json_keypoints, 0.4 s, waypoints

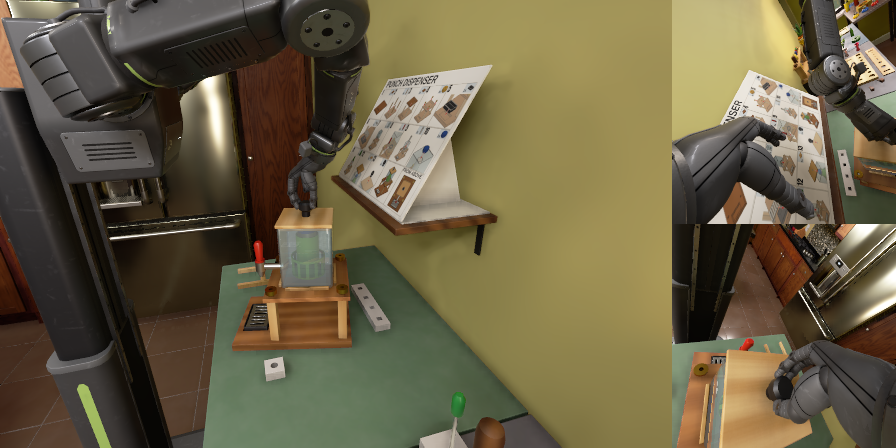R 373 -27 325, 4 -8 -100, -53 84 -9, 23, tips 5 23 103, 21 56 105, 5 61 105, -8 34 48, -18 33 44. L 493 100 554, 0 0 -100, -50 87 0, 79, tips 12 7 104, 20 -86 105, 6 -85 105, -8 -33 55, -18 -33 50. Base. Camera 243 -731 549, 26 90 -36, 96 -29 -2
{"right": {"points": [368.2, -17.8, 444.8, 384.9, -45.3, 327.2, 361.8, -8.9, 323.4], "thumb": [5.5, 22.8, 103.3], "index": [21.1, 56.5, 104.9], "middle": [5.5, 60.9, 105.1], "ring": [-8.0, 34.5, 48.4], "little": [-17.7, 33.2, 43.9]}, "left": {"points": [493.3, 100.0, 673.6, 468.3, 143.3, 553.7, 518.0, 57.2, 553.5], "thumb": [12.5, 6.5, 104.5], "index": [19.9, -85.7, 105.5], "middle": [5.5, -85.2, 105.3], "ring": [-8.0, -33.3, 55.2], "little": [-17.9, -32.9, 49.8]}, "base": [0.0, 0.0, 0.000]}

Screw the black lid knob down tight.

{"right": {"points": [367.8, -18.1, 444.3, 385.9, -47.2, 327.0, 361.3, -7.8, 322.7], "thumb": [5.6, 21.5, 103.4], "index": [21.2, 58.7, 105.1], "middle": [5.4, 63.4, 105.3], "ring": [-8.0, 33.9, 49.0], "little": [-17.8, 32.7, 43.7]}, "left": {"points": [494.1, 100.2, 673.3, 469.0, 143.6, 553.4, 518.8, 57.4, 553.2], "thumb": [12.5, 6.0, 104.5], "index": [19.8, -84.3, 105.5], "middle": [5.5, -85.4, 105.3], "ring": [-8.0, -33.4, 55.3], "little": [-17.5, -32.9, 49.1]}, "base": [-0.3, 0.3, 0.000]}
